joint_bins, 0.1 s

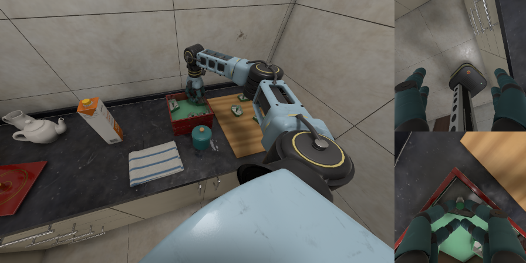R joints 85 52 -85 60 -93 89 -9, 565 -417 849, -1 0 -100, -96 -30 1, 12, tips 19 -14 130, 19 14 131, -19 8 128, -19 -7 128. L joints 115 109 -97 133 -84 108 -23, 289 406 940, 0 0 -100, 67 -74 0, 112, tips 19 66 131, 19 -66 131, -19 -66 131, -19 66 131. Torso joints 606. Base. Head -40 52. Camera 110 -48 1300, 47 -40 -78, -64 -77 0

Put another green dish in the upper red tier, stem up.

128 128 128 128 128 128 128 34 128 128 128 128 129 128 128 128 128 128 128 128 128 128 128 128 128 128 128 255 128 128 128 128 128 128 128 128 128 128 128 128 128 128 128 128 128 128
